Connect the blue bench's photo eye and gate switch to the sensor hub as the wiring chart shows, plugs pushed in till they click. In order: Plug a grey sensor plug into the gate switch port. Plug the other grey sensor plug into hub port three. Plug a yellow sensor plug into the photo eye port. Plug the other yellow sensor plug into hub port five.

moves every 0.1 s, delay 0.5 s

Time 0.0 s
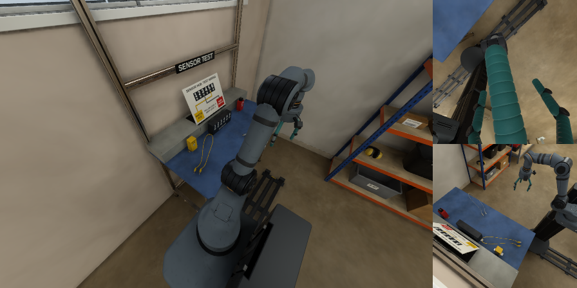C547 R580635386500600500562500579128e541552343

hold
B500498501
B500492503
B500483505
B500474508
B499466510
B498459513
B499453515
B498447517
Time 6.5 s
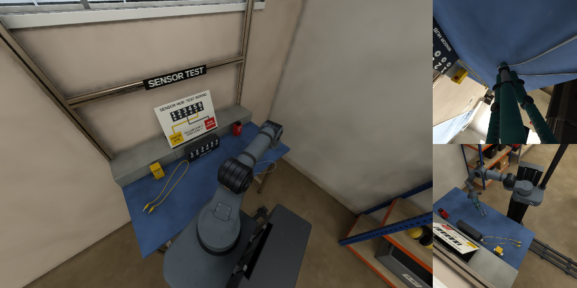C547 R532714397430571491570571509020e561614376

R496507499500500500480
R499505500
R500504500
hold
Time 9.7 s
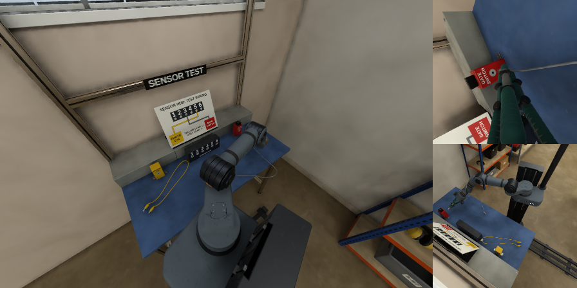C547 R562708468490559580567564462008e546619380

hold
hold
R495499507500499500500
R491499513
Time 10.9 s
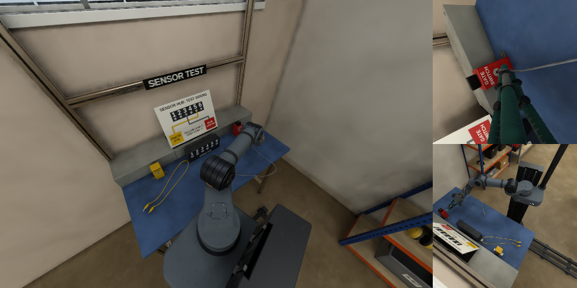C547 R558708474489558581567564463008e542621382

hold
R493500506
R490500508
R488500510
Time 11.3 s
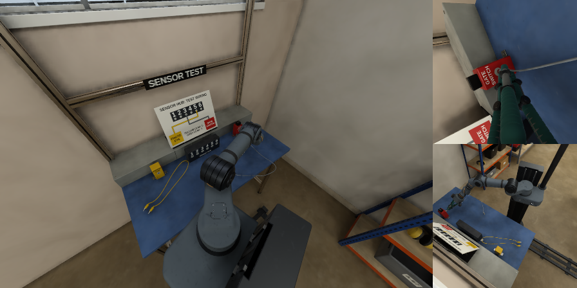C547 R557708476489558581567564463008e541621383

R486501512
R486501512
R489501508
R494500505
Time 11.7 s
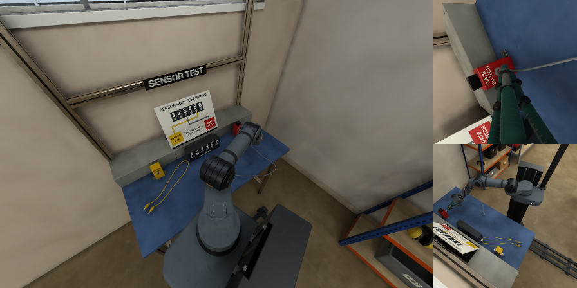C547 R556708476490559580567564462008e540621384

R499500502
R500500501
R500500499
hold
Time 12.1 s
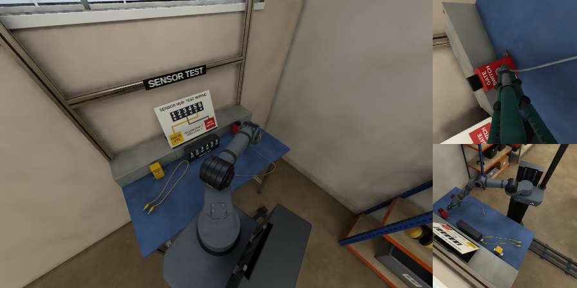C547 R555708477491559580567563461008e539622385

hold
hold
hold
R501500499500499500515
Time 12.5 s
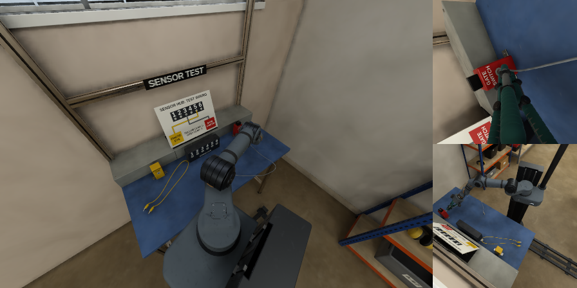C547 R556708477489558581567564463008e541622383

hold
hold
R500499500
hold
hold
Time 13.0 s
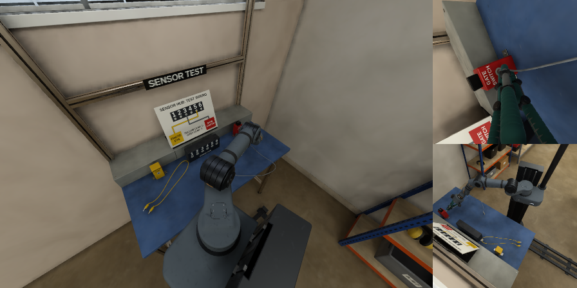C547 R556708476489558581567564463008e541622383

hold
hold
R500492493499498501496
R500483482498495502500
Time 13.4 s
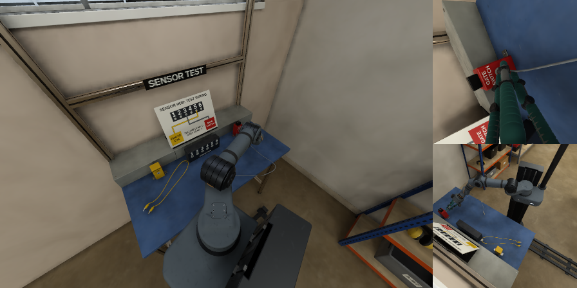C547 R556708476489558581568564463024e541622383

R499479465497489504500
R495480451495484506500e534465485
R494485443493481507500
R491492441492479507500
R489497439491479506500
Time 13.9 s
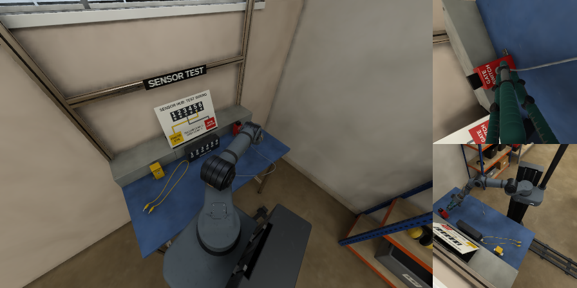C547 R556705474486559580568564464022e543617382

R487500439491479505500
R487502439491479505500
R487504439491478505500
R488506439490478504500
